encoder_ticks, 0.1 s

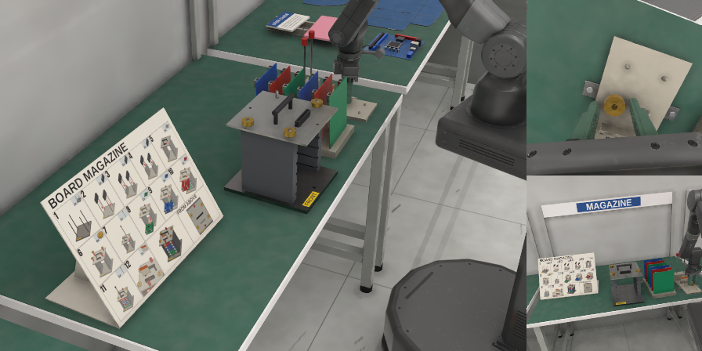R joints -9 57 94 0 29 -29, 529 10 831, 0 0 -100, -63 78 0, 42. Torso joints 537. Base. Camera -606 1737 1906, 54 -63 -55, -76 -65 0
1943,2694,3120,2043,2379,1713,42,537,0,0,2048

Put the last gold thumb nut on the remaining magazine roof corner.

1943,2704,3120,2043,2368,1712,42,537,0,0,2048
